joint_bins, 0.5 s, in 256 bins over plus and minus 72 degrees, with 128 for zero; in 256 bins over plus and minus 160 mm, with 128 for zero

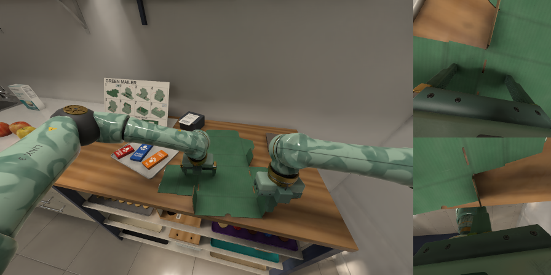R joints 95 37 -98 116 126 -103 102, 374 -137 75, -18 -1 -98, 13 -99 -1, 0. L joints 97 26 -111 99 97 -80 108, 502 113 17, 21 3 -98, 13 -99 0, 109. Torso joints 336. Base. Head 11 39. Camera 148 16 504, 77 14 -63, 18 -98 0

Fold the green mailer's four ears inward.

128 121 134 109 128 123 119 0 128 128 128 128 128 128 128 255 129 128 128 128 128 128
